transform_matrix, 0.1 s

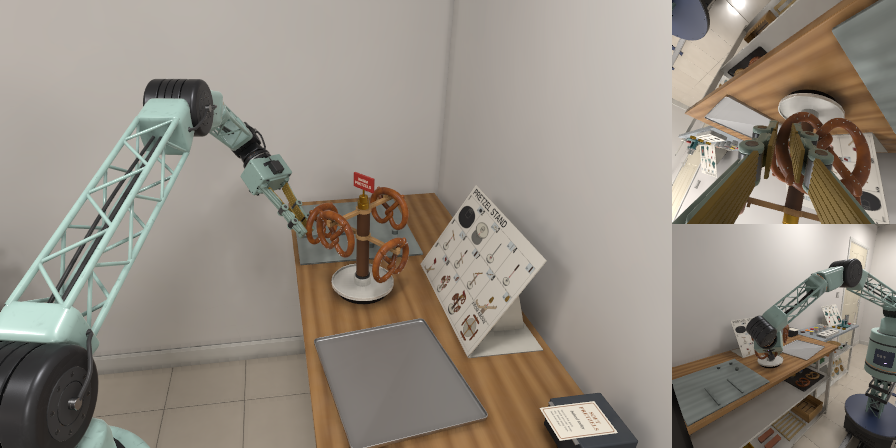R 824 -405 168, -65 -48 -59, 66 -74 -12, 19. Base. Camera -471 -340 862, 88 -11 -47, -13 -99 -2
matrix: 0.381 0.661 -0.647 0.824 0.473 -0.740 -0.478 -0.405 -0.794 -0.124 -0.595 0.168; gripper: 0.019
base: 0.000 0.000 0.000

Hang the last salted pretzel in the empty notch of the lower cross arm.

matrix: 0.474 0.606 -0.639 0.834 0.389 -0.795 -0.465 -0.411 -0.790 -0.028 -0.613 0.161; gripper: 0.000
